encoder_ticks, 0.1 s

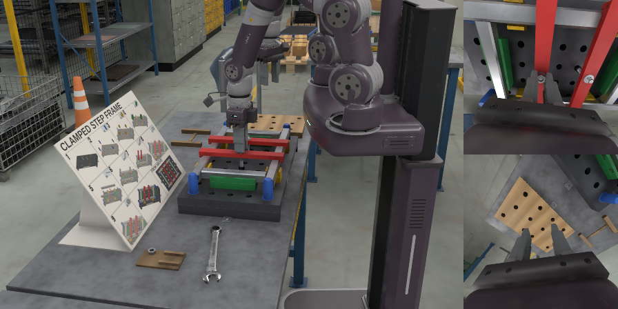R joints 48 -3 27 125 0 31 0, 233 -384 180, 0 0 -100, 75 67 0, 42. L joints -30 12 37 107 0 24 -168, 335 28 103, 0 0 -100, -32 -95 0, 16. Torso joints 728. Base. Camera 316 1304 643, 3 -91 -40, -100 -2 -3
2599,2015,2360,3465,2048,2396,2045,42,1703,2188,2474,3260,2048,2318,135,16,728,0,0,2048

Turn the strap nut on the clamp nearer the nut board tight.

2599,2015,2360,3465,2048,2396,2045,42,1703,2188,2473,3260,2047,2320,135,27,728,0,0,2048
